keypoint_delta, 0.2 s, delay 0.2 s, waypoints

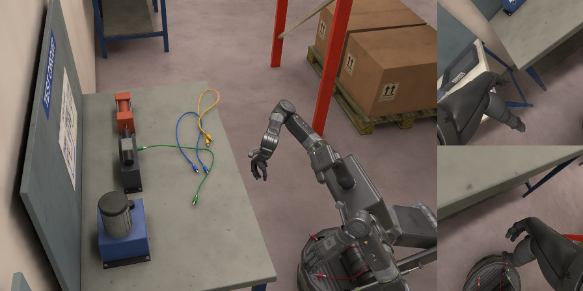R 218 1494 1424, 24 89 -39, -54 45 71, 31, tips 15 23 125, 24 70 126, 6 70 125, -10 40 66, -22 39 60. L 373 1302 847, 12 99 3, 97 -13 21, 96, tips 15 12 123, 21 -106 124, 4 -106 125, -13 -107 122, -28 -104 102. Base. Camera 2264, 1 67 74, 100 -1 0

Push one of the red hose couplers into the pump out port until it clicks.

R584603415449517500461507523t500500500i499500499m501501500r500500500l500500500 L500500501499501499498500499 B499500500
